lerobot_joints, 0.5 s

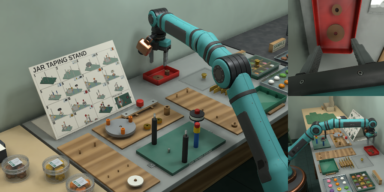R joints 26 41 49 0 89 -121, 939 -425 81, 0 0 -100, -100 -9 0, 63. Base. Camera -201 1247 997, 52 -71 -48, -81 -59 0
{"j1.pos": 25.9, "j2.pos": 40.7, "j3.pos": 49.4, "j4.pos": 0.1, "j5.pos": 89.4, "j6.pos": -121.2, "grip.pos": 58, "forward.pos": 0.0, "left.pos": 0.0, "turn_left.pos": 0.0}

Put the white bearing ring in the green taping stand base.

{"j1.pos": 21.7, "j2.pos": 29.3, "j3.pos": 60.2, "j4.pos": 0.1, "j5.pos": 90.0, "j6.pos": -100.8, "grip.pos": 64, "forward.pos": 0.0, "left.pos": 0.0, "turn_left.pos": 0.0}
